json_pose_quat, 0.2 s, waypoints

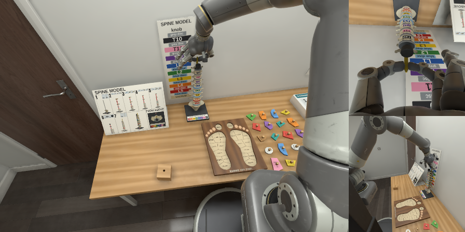R 330 -662 387, 13 -41 -90, 97 22 4, 5, tips 0 -17 157, 30 95 176, 0 11 159, -30 97 176. Base. Camera 310 97 858, 14 -62 -77, -99 -13 -8
{"arm": {"position": [0.330, -0.662, 0.387], "rotation": [0.183, 0.612, 0.759, -0.124], "gripper": 0.005, "thumb": [0.000, -0.017, 0.157], "index": [0.030, 0.095, 0.176], "middle": [0.000, 0.011, 0.159], "ring": [-0.030, 0.097, 0.176]}, "base": [0.000, 0.000, 0.000]}

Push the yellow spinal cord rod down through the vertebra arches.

{"arm": {"position": [0.330, -0.663, 0.387], "thumb": [0.000, -0.018, 0.157], "middle": [0.000, 0.012, 0.160]}}
